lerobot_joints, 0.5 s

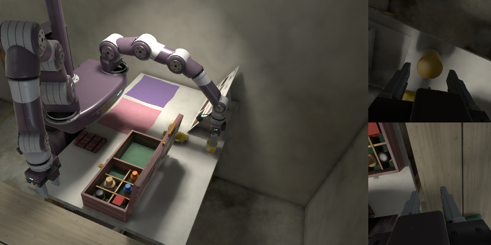R joints 63 13 22 126 -1 18 -63, 186 -436 244, 0 -1 -100, 1 -100 1, 42. L joints 3 74 12 47 0 46 9, 597 214 81, 1 1 -100, 20 -98 0, 72. Torso joints 825. Base. Camera 718 -823 1060, -20 73 -66, 93 35 11
{"right_j1.pos": 63.2, "right_j2.pos": 12.9, "right_j3.pos": 22.2, "right_j4.pos": 126.3, "right_j5.pos": -0.6, "right_j6.pos": 18.2, "right_j7.pos": -63.0, "right_grip.pos": 45, "left_j1.pos": 2.6, "left_j2.pos": 74.2, "left_j3.pos": 12.3, "left_j4.pos": 46.9, "left_j5.pos": -0.4, "left_j6.pos": 46.1, "left_j7.pos": 9.4, "left_grip.pos": 77, "t1.pos": 825.1, "forward.pos": 0.0, "left.pos": 0.0, "turn_left.pos": 0.0}

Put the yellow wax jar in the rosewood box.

{"right_j1.pos": 63.2, "right_j2.pos": 12.9, "right_j3.pos": 22.2, "right_j4.pos": 126.3, "right_j5.pos": -0.6, "right_j6.pos": 18.2, "right_j7.pos": -63.0, "right_grip.pos": 45, "left_j1.pos": 2.6, "left_j2.pos": 78.5, "left_j3.pos": 11.3, "left_j4.pos": 43.7, "left_j5.pos": -0.4, "left_j6.pos": 45.9, "left_j7.pos": 9.5, "left_grip.pos": 77, "t1.pos": 825.1, "forward.pos": 0.1, "left.pos": 0.1, "turn_left.pos": 0.0}
